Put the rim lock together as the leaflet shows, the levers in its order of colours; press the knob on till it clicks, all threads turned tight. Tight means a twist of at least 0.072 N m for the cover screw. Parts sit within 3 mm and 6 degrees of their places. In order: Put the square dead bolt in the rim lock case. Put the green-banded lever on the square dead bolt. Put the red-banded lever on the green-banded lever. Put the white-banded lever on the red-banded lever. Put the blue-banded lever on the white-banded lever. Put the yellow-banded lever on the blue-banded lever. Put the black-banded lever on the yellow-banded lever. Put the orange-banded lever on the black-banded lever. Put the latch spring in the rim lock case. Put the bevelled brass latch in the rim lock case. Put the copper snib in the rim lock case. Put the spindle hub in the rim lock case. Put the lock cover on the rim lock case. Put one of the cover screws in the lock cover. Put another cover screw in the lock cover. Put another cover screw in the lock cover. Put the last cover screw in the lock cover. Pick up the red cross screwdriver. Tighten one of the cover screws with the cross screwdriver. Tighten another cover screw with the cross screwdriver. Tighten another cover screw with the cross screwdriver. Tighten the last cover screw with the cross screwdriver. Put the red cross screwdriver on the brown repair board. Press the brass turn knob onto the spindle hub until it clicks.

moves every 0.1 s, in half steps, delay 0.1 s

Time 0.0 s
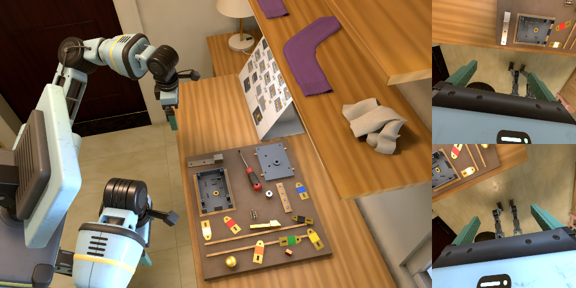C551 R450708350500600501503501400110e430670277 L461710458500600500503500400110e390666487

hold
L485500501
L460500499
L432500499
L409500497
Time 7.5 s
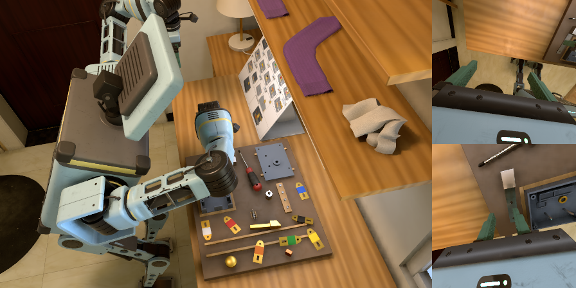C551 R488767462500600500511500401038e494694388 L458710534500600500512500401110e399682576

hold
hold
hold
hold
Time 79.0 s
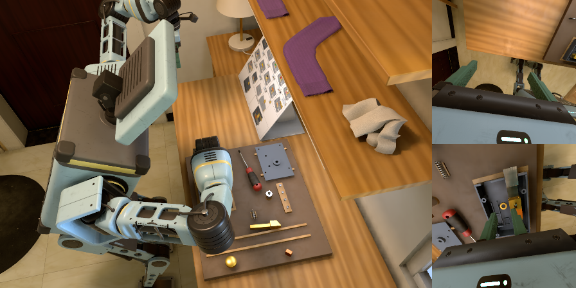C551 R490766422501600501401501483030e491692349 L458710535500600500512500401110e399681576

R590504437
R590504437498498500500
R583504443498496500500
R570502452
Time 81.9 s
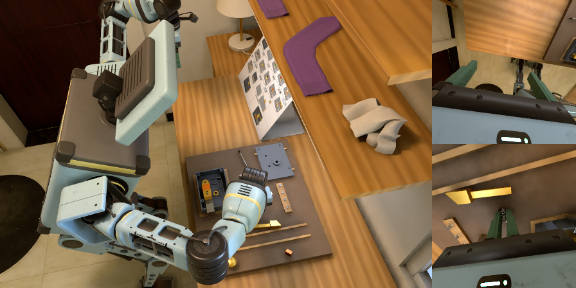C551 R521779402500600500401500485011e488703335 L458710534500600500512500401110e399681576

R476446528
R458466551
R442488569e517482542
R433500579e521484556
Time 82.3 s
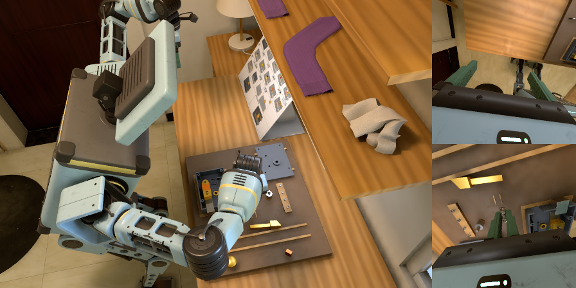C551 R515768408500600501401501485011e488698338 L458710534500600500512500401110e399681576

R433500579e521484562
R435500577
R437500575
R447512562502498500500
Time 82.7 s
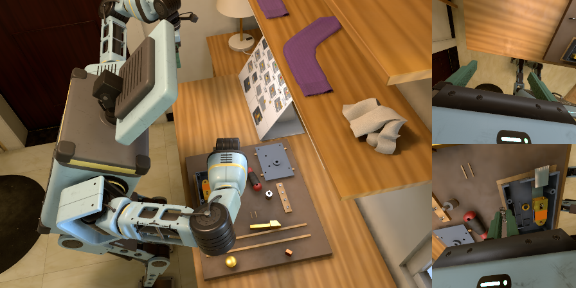C551 R501768425500600500401500485011e492694351 L458710535500600500512500401110e399681576

R462524545
R480530522
R493528507
R500516500
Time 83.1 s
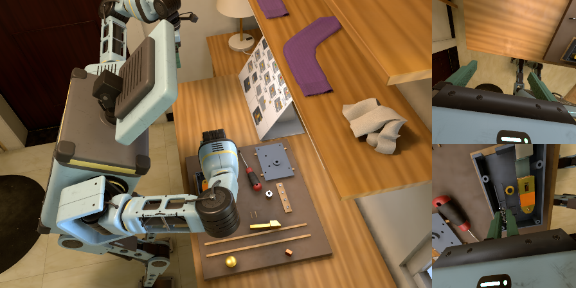C551 R492772435500600501401501484011e495696361 L458710535500600500512500401110e399681576

hold
hold
hold
R500506498
R503514494
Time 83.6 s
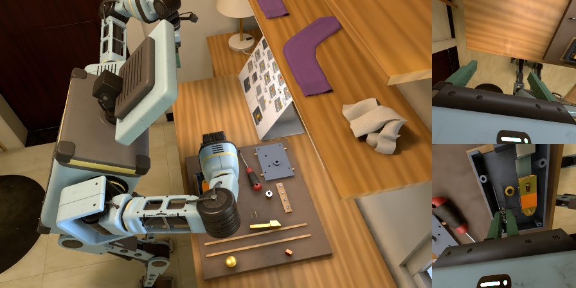C551 R492774435500600501401500484011e495698361 L458710535500600500512500401110e399681576

R502516496
R500514500
R498510504e501500510
R499506506
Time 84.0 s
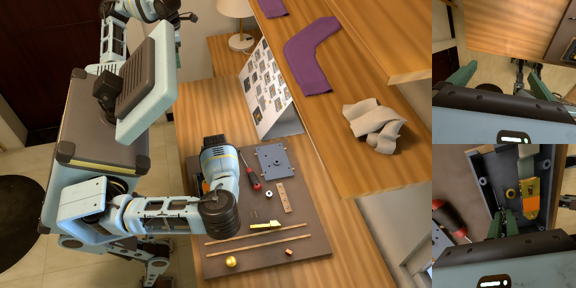C551 R492777435500600501401500484011e496699361 L458710534500600500512500401110e399681576

hold
hold
hold
R500500500500500500504
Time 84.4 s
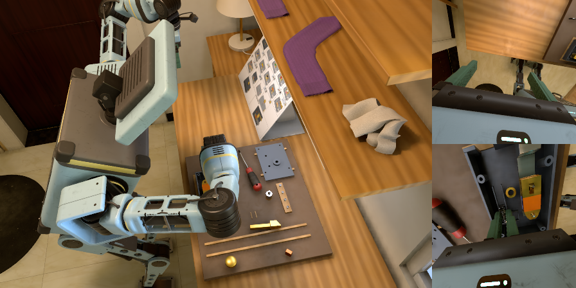C551 R492778435500600501401500484011e496699362 L458710534500600500512500401110e399681576

hold
hold
hold
R500496500
R498476500
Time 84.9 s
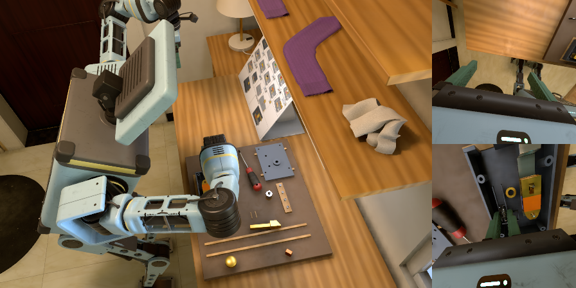C551 R492778435500600501401500484015e496699362 L458710534500600500512500401110e399681576

R502456496500498500500
R515450483500484502500
R531458467498468502500
R551476446500450500500
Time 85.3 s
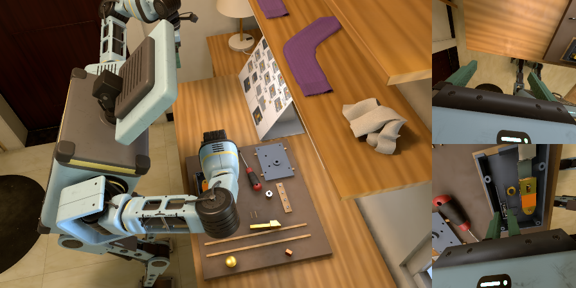C551 R493770434500600501402500479015e494696359 L458710535500600500512500401110e399681576

R564492431500438500517
R569500424498432500500e483512440
R571500426498430500500e483512446
R571500426500430500500e482516450
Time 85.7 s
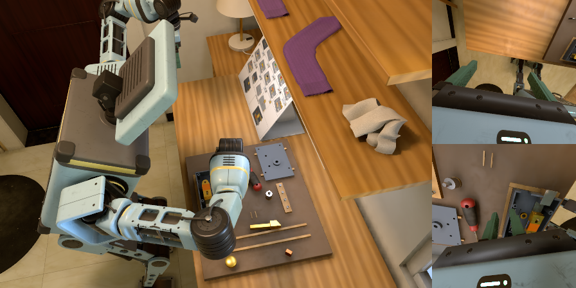C551 R506767420500600500420500440031e491697346 L458710534500600500512500401110e399681576

R569502426500430500500e482514454
R569502424500430500500
R566500427500432500500
R560500437498440500500
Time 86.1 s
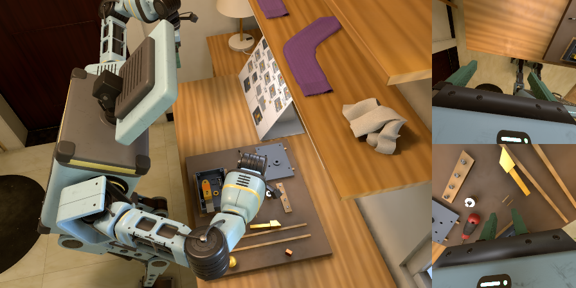C551 R522767404500600501461500408032e487700336 L458709534500600500512500401110e399681576

R551500446498448500500
R537500461500462498500
R522500476500476498500
R511500487500488500500
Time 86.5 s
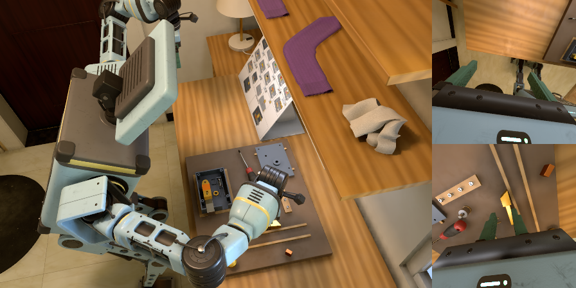C551 R533767392500600500499500400032e486703332 L458710535500600500512500401110e399681576

R504500496500496500500
hold
hold
R500520500
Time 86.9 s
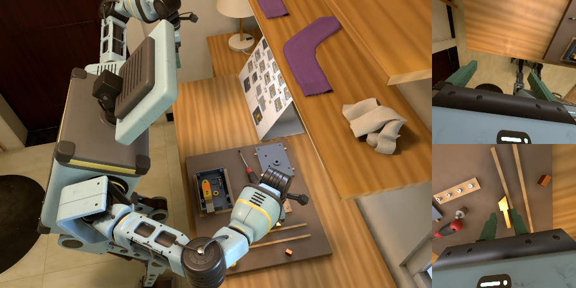C551 R535767390500600500505500400032e486704331 L458710535500600500512500401110e399681576

R498542500
R498550500e504516502
R500542500
R500532500
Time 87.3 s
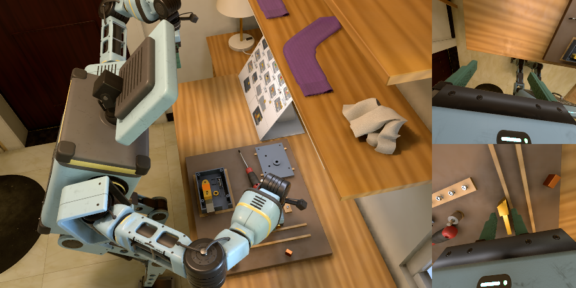C551 R535776390500600500505500400032e486706332 L458710534500600500512500401110e399681576

R500522500
R500512500
R500504500
hold
R500504500498500500478
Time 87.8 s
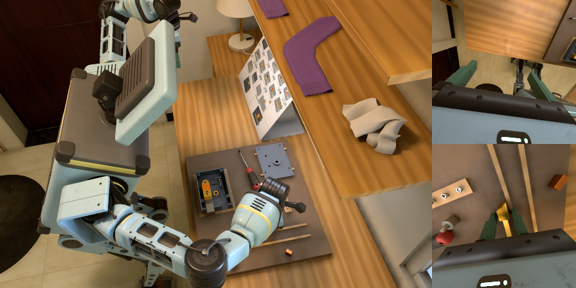C551 R535779390500600500504500400032e486708332 L458710535500600500512500401110e399681576

hold
hold
hold
hold
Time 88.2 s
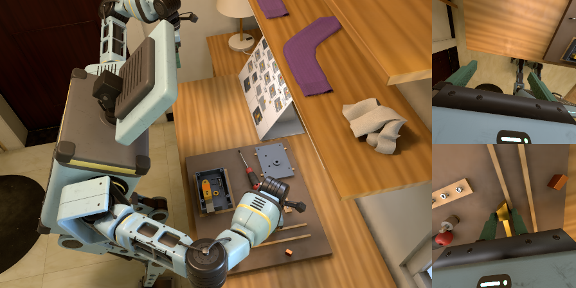C551 R535779390500600499504499400032e487708332 L458710535500600500512500401110e399681576

hold
R500504502502500500500
hold
hold
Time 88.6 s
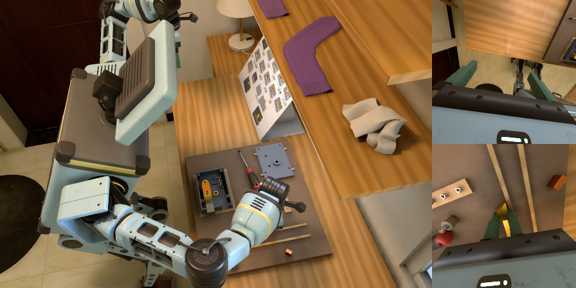C551 R535779390500600499504499400019e487708332 L458710534500600500512500401110e399681576

hold
R500480502
R498456502502502500500
R492440505500508500500
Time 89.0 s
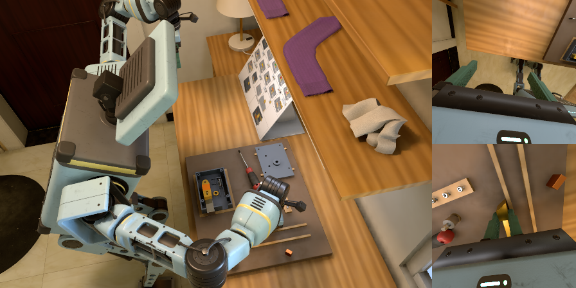C551 R535777390500600500504500400019e487708332 L458710534500600500512500401110e399681576

R479442512500520500500
R460464525500544500500e492474495
R443486533500564500500e496480500
R434496539500572500500e498484502
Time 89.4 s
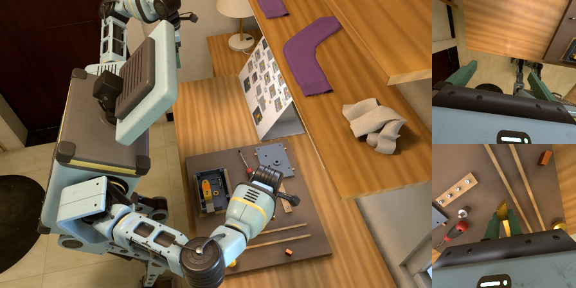C551 R528767394501600500480500402019e485702331 L458710534500600500512500401110e399681576

R430498542500576500500e500484504
R428498542502578500500e501484508
R430498540502576500500
R430500540500576500500
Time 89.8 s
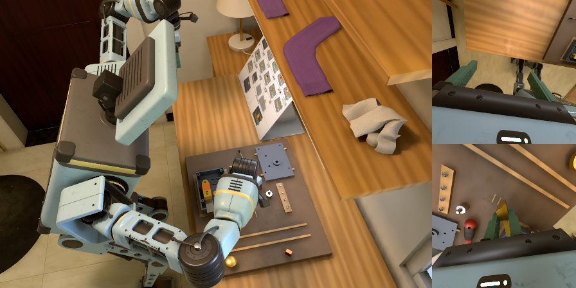C551 R513767403501600500430501429019e485699332 L458710535500600500512500401110e399681576

R434500541500574500500
R443500535500568500500
R454502526502556500500e506488519
R471510516502534500500
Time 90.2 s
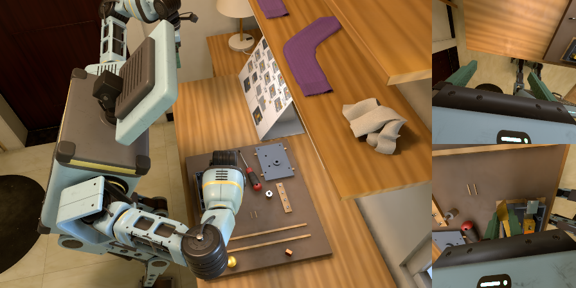C551 R499767411501600499404501474019e487697336 L458710535500600500512500401110e399681576

R483514509500514500500
R492510505500504502500
hold
hold
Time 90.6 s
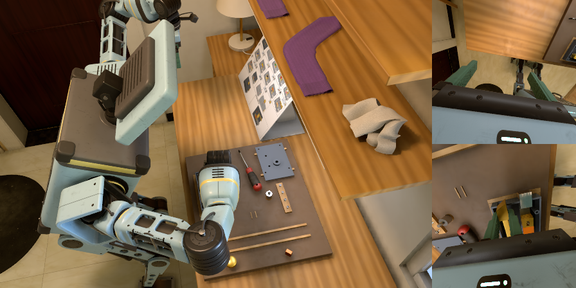C551 R496770413500600500401500484019e488696338 L458710535500600500512500401110e399681576

hold
R502506498
R502512498502502500500
R502512498
R500514500500500500500
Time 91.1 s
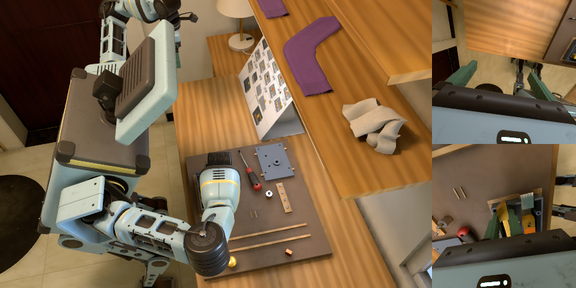C551 R496771412500600500401500485019e488697338 L458710535500600500512500401110e399681576

R500522500
R500528500
R500526500
R500518500
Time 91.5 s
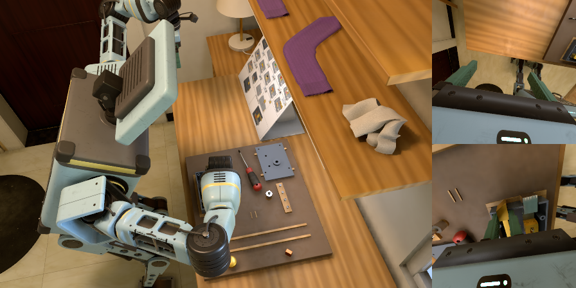C551 R496777412500600500401500485019e489700338 L458710535500600500512500401110e399681576

R500508500
hold
hold
R500504500500500500510
R500504500500500500503
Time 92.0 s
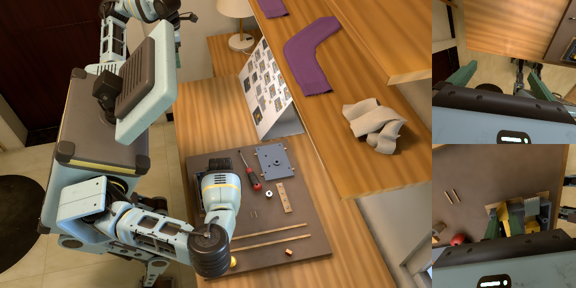C551 R496778412500600500401500485019e489702339 L458710534500600500512500401110e399681576

R500498500
R504476500
R504452498500502500500e491470493
R520448480500510500500e482470476
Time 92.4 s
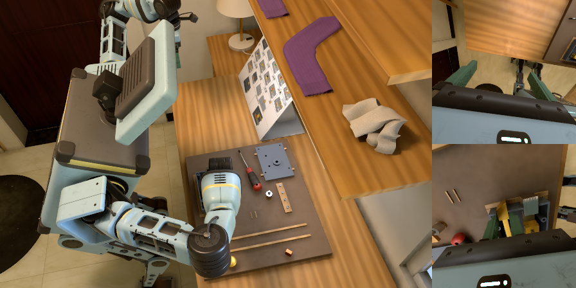C551 R496776412500600500401500485022e489701338 L458710535500600500512500401110e399681576

R544456460500518500500e477482466
R563476439500526500500e474494458
R574494428500532500510
R577500424500534500500
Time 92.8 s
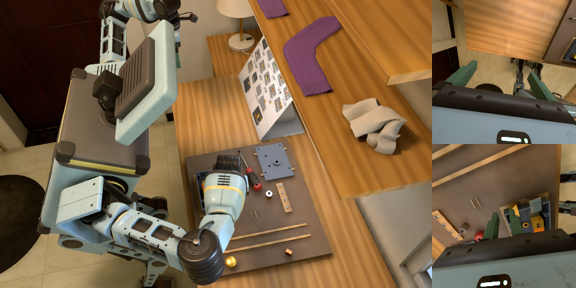C551 R505767404500600500400500498022e484696332 L458710535500600500512500401110e399681576

R579500424498534500500
R579500426498534500500
R579502426500534498500
R579500424500534498500e495504492
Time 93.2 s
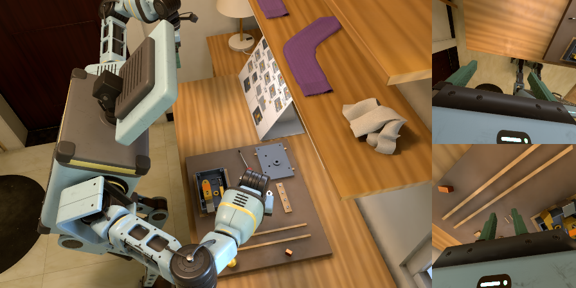C551 R522767388500600500403500523032e480699325 L458710534500600500512500401110e399681576

R579500424500532500500
R570500434498530500500
R559502445498526498500
R544498460498518498500
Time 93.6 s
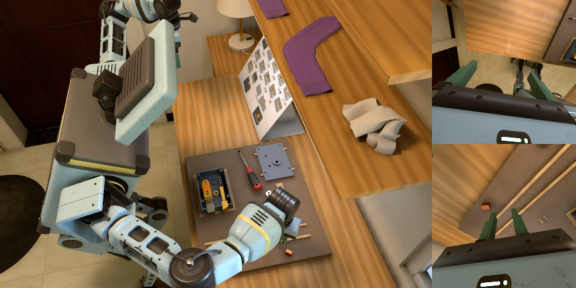C551 R539767372499600500412499547032e480701324 L458710534500600500512500401110e399681576

R528498472500512500500
R515500487500506500500
hold
hold
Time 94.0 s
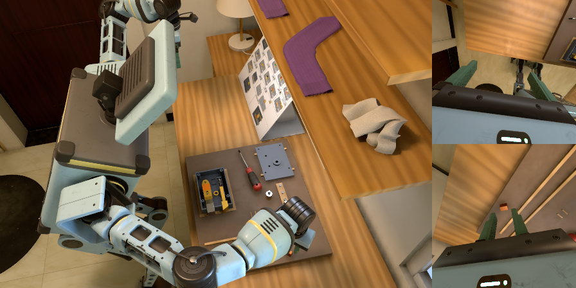C551 R546767366500600501417499556032e481702325 L458710534500600500512500401110e399681576

hold
R500520502
R500540502500500498500
R500546500
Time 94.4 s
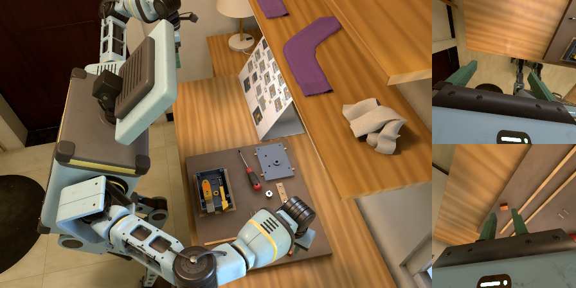C551 R546769366500600500417500555032e481703325 L458710535500600500512500401110e399681576

R500540500
R500530500
R500522500
hold
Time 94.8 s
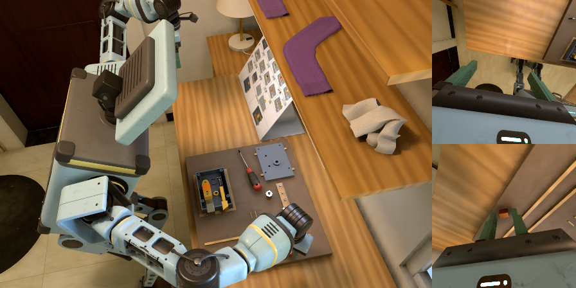C551 R546778366501600500417500555032e482707325 L458710534500600500512500401110e399681576

R500504502
R500500502500500500483
R500500500
hold
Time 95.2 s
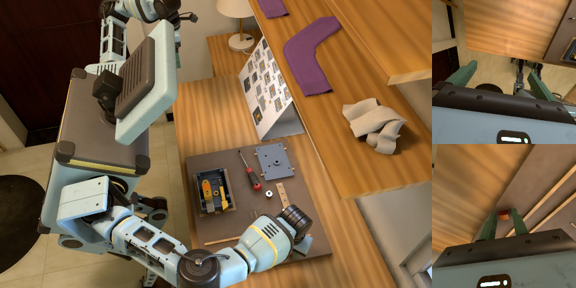C551 R546779366501600500417500555032e482707325 L458710534500600500512500401110e399681576

hold
hold
hold
hold
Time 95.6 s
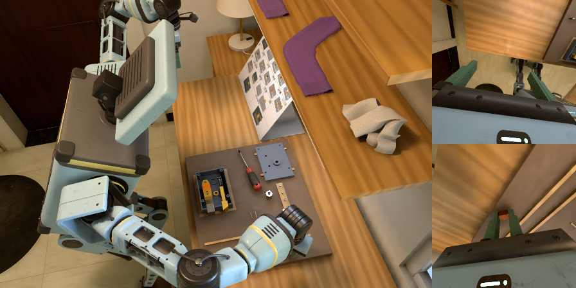C551 R546779366501600500417500555019e482707325 L458710534500600500512500401110e399681576

R500500500500500500495
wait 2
R500474500e500482500
R498448502
R489438515500488500500
R475448530498472500500
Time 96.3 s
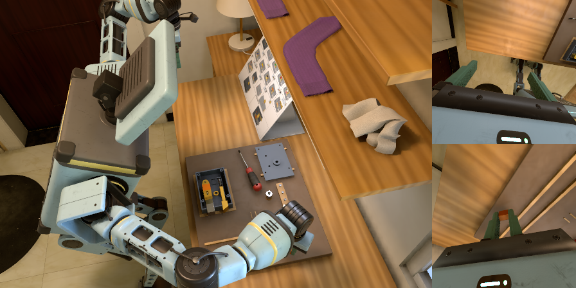C551 R546772366501600500416501555019e482704325 L458710534500600500512500401110e399681576

R457470555498450500500
R439490575500432502500
R431498584500422502500e503488508
R431500584500420502500
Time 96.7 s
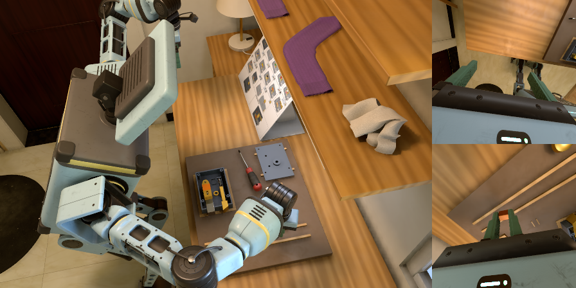C551 R535766379501600500401501515019e481701325 L458710534500600500512500401110e399681576

R431500584500422502500
R431500584502422502500
R431502584502422502500
R431502584500422502500e524490544
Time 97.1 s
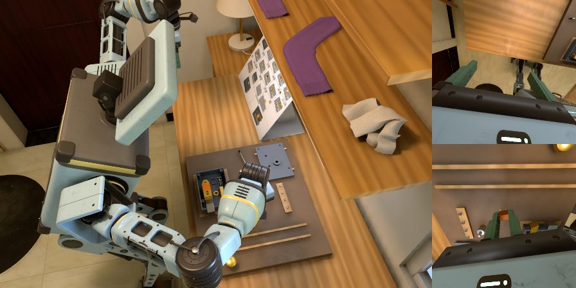C551 R519766398501600500410501456019e484699330 L458710534500600500512500401110e399681576

R430500586500422500500e526488550
R432498587500422500500e527494557
R431500584500422502500e529500565
R431500582500422502500e526496568
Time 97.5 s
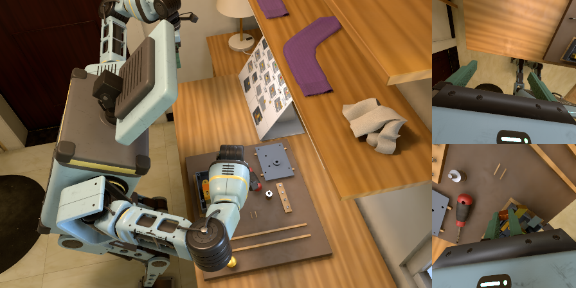C551 R504767417501600499451500413019e489698341 L458710535500600500512500401110e399681576

R433500583500424500500e524494574
R437504579500428500500e521500578
R451516560502444502500e517514564
R469530537502466502500e511516541
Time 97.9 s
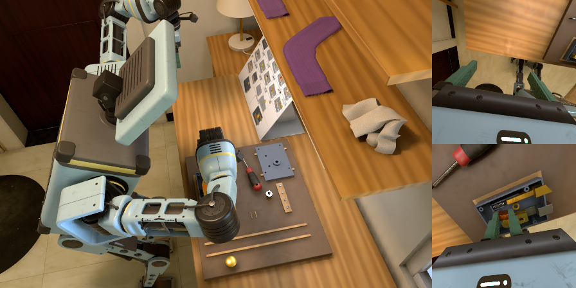C551 R489767434501600499505499400019e494697357 L458710535500600500512500401110e399681576

R487536517502484500500e508522523
R496532504500496500500e505520508 Le502504502
R502516500
hold
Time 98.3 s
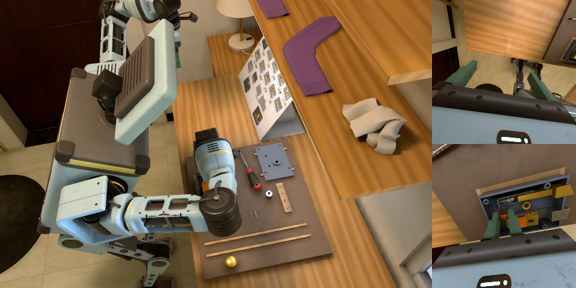C551 R486774437500600500516500401019e496701363 L458710534500600500511500401110e399681576

hold
hold
hold
R500506500
R498512500
